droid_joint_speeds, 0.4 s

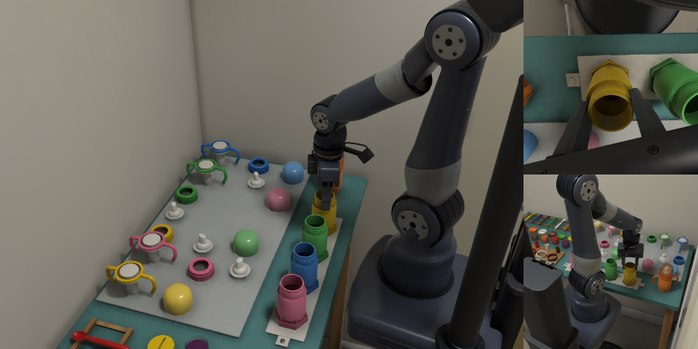R joints 16 5 124 0 51 -39, 297 -66 101, 0 0 -100, -40 92 0, 45. Torso joints 478. Base. Camera -20 899 883, 37 -73 -58, -90 -44 -1

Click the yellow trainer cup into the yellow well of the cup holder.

[-0.01, 0.11, 0.05, 0.00, -0.17, 0.01, 0.65, -0.001, 0.000, 0.000, 0.000]
